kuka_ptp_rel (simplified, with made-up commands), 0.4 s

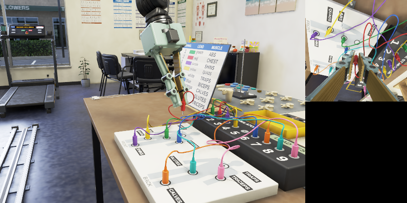R joints 21 47 103 -58 27 109, 795 -423 923, 10 -44 -89, 98 21 0, 12. Torso joints 164. Base. Camera 454 -1122 1117, 33 91 -25, 94 -34 0

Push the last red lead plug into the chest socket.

PTP_REL {A1 -0.08, A2 0.49, A3 0.10, A4 -0.88, A5 -0.27, A6 1.07}
GRIP(0.0)
